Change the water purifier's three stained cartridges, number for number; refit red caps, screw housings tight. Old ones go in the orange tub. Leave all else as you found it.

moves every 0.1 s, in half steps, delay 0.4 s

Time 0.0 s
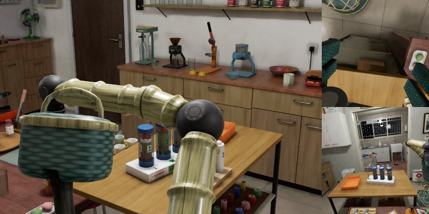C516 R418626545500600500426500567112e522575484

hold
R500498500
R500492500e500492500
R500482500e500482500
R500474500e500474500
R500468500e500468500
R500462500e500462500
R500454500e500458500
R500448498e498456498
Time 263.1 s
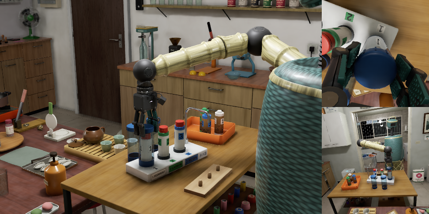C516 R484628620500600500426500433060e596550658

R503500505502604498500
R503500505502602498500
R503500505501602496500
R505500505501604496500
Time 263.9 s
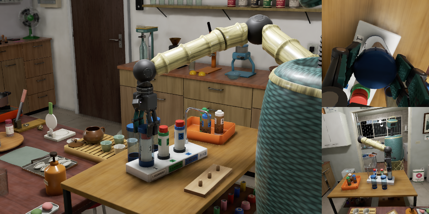C516 R483628620499600500432499574060e595538653

R508500502499608496500
R508500502498608498500
R506500499500608498500
R506500499500610498500
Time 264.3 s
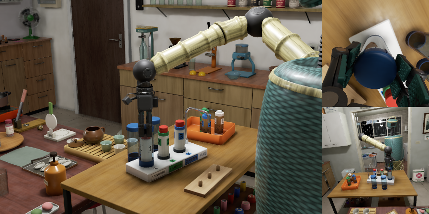C516 R483628620499600500505500600060e593530649

R506500499500608498500
R506500499500608498500
R504500499500608498500
R505500497500610498500
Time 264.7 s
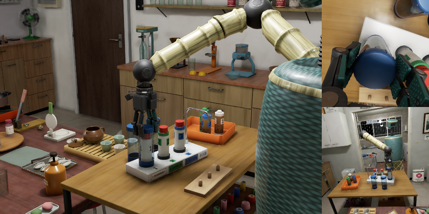C516 R483629620499600500569500572060e591522643

R500498502500472500500
R500498502
hold
hold
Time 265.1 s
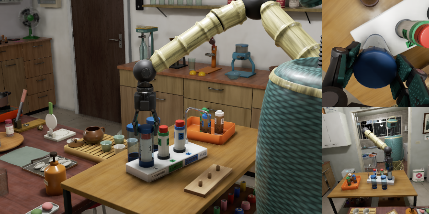C516 R483629620500600500599500490060e588513635

hold
R500500502500510502500
R500500502500518502500
R500500502500522502500
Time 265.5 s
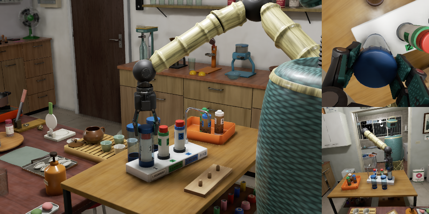C516 R483629620500600500599500511059e588514636

R500500502500524502500
R500498502500524500500
R500498502500524500500
R500498502500526500500
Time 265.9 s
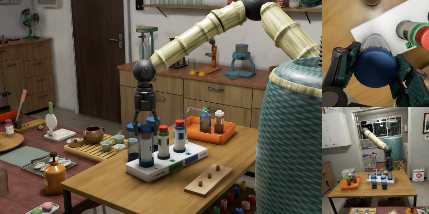C516 R483629620500600499600500503059e588514636

R500498502502526500500
R500498502502524500500
R499498504500526500500
R500498502500530500500
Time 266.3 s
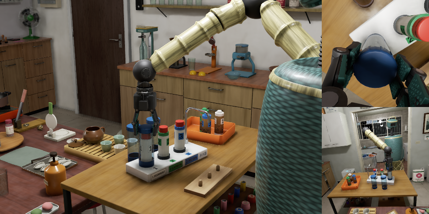C516 R483629620500600499599500488059e587512634

R500500500500494500500
hold
hold
hold
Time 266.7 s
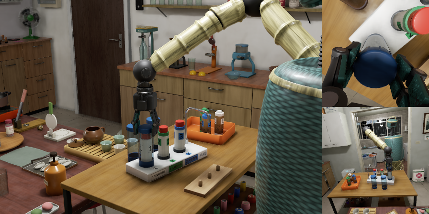C516 R483629620499600499596500471060e586510632

hold
R500500500500504500500
R500500500500510500513
R500500500500510500500
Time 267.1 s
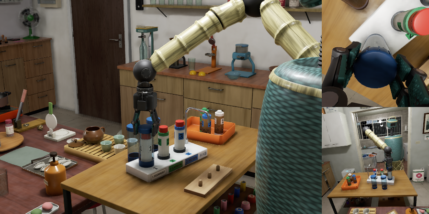C516 R483629620499600499597500475060e587510632

hold
hold
R500496498
R500476498502500498500
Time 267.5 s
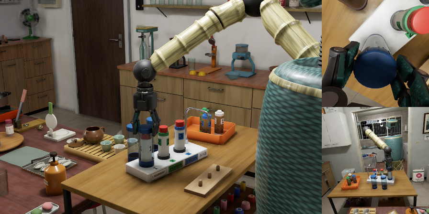C516 R483629620499600499596500471072e586510632

R500456498502500498506
R498442498500494500500
R500442502500484500500
R493458513500452500500
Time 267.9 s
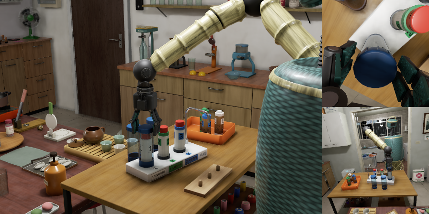C516 R483628620500600499595500470073e587509632

R490476522500420498500
R484492528498406498500
R484498531498404500500
R484504531500404502500
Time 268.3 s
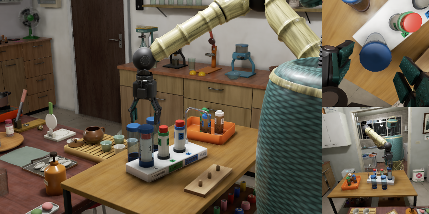C516 R483616620500600501598500481079e590505631

R484504531500404502500
R484506529500404500500
R484510529500402500500
R486510532500404500500
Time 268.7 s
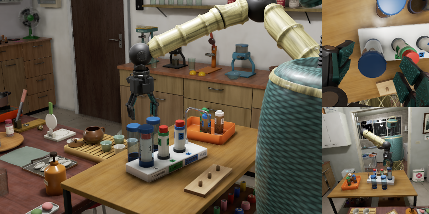C516 R480614627500600500587500549079e592515639

R486508532500404500500
R484508529500404500500
R484510529500404500500
R484512529500404500500
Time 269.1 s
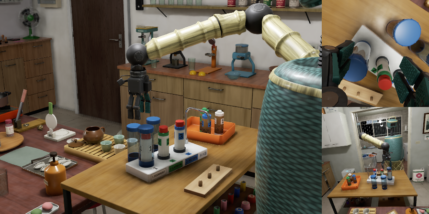C516 R476616634500600500532500595079e592527647

R486512530500404500500
R486512530500404502500
R486516528500404500500
R484518528500402500500
